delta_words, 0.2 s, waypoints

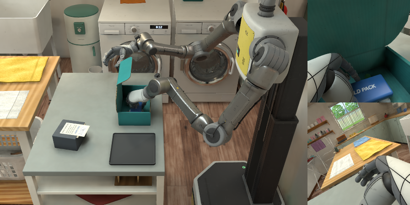R -229 926 1632, -44 47 -77, -87 0 49, 54, tips 13 15 134, 25 86 135, 7 86 135, -11 87 131. L -83 1041 1416, -1 90 43, 100 1 1, 31, tips 13 -18 133, 18 -84 135, 7 -48 68, -11 -47 60. Base. Camera 1084, 0 59 81, 100 0 0

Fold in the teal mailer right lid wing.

R right 1 down 7 near 18 tipaway 0 open 1t500500500i500500500m500499500r500500499 L down 7 tipaway 0 close 15t504466491i503534490m500501500r500501500 B500500500
